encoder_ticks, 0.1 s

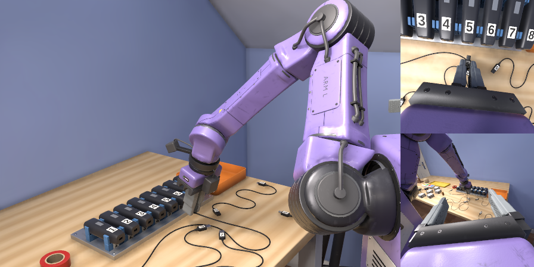R joints 143 64 50 144 54 -14 56, 351 7 1087, 18 98 -7, 98 -17 11, 94. L joints 146 -16 -39 124 69 -33 160, 429 455 857, 24 25 -94, 72 -70 0, 12. Torso joints 628. Camera -477 427 1321, 96 0 -29, -2 -100 -5
3680,2781,2620,3681,2663,1894,2685,94,3714,1861,1607,3461,2828,1675,3863,12,628

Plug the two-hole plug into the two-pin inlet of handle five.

3680,2782,2620,3681,2663,1893,2685,94,3673,1863,1584,3419,2812,1653,3939,0,628
